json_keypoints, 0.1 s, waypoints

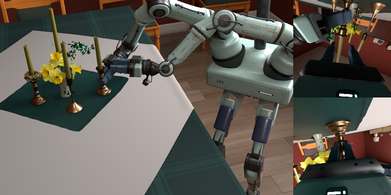R 325 -555 68, 92 -10 -37, 11 99 0, 18. L 308 -492 150, 34 -94 1, 94 34 0, 44. Camera 1510 396 1021, -70 -43 -58, -50 87 -4
{"right": {"points": [214.6, -543.3, 113.2, 323.1, -574.5, 68.3, 327.4, -536.2, 68.4]}, "left": {"points": [267.2, -379.4, 148.4, 338.6, -481.0, 150.1, 278.4, -503.1, 150.1]}}

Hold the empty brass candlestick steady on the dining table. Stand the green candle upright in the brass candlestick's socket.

{"right": {"points": [225.8, -542.8, 116.1, 317.3, -607.0, 71.1, 327.2, -589.6, 71.2]}, "left": {"points": [246.9, -319.9, 157.8, 317.5, -422.1, 160.0, 257.2, -443.7, 159.8]}}
